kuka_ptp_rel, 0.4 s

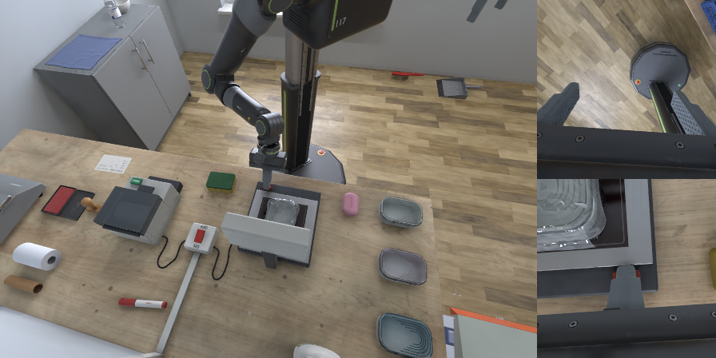R joints -28 26 126 4 -79 -126, 281 -409 55, 31 -30 -90, -70 -72 0, 0. L joints -9 147 141 127 -42 36, 310 321 388, 0 0 -100, 0 -100 0, 110. Torso joints 867. Camera 663 -584 771, -47 23 -85, 52 85 -6

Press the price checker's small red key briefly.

R: PTP_REL {A1 0.83, A2 7.21, A3 8.81, A4 4.80, A5 -9.05, A6 5.55}
R: GRIP(40.0)
L: PTP_REL {A1 0.02, A2 0.05, A3 0.09, A4 -0.03, A5 0.08, A6 0.06}
